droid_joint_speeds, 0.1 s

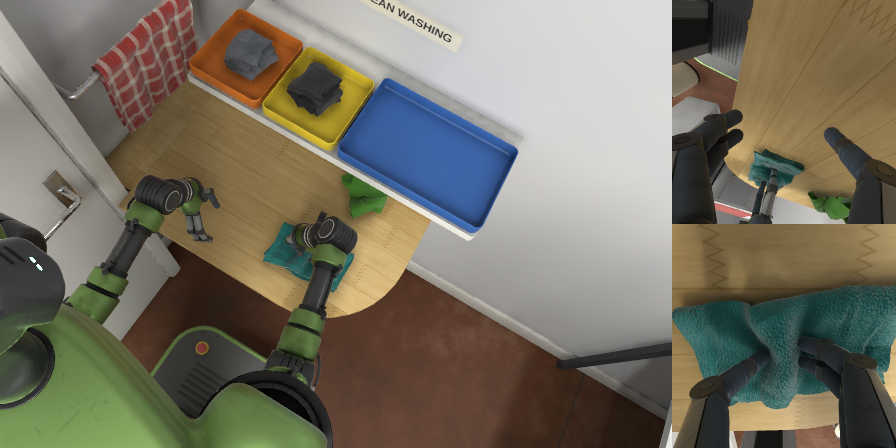R joints -12 8 82 39 -86 95, 496 -66 21, 0 -2 -100, 9 -100 2, 30, tips 0 -24 145, 12 23 146, -12 23 146. L joints 6 -16 113 8 -62 -159, 423 193 68, 0 -37 -93, 93 35 -14, 89, tips 0 54 145, 12 -53 147, -12 -53 146. Torso joints 708. Base. Camera 118 -215 1284, 37 9 -93, 50 -86 11

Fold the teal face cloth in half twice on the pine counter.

[0.00, 0.00, 0.00, 0.00, 0.00, 0.00, 0.67, 0.000, 0.000, 0.000, 0.000, 0.011, 0.007, 0.000, 0.000, 0.000, 0.00, 0.00, 0.00, 0.00, 0.00, 0.00, 0.29, 0.000, 0.000, 0.000, 0.000, 0.000, 0.000, 0.000, 0.000, 0.000, 0.000, 0.000, 0.000, 0.00]
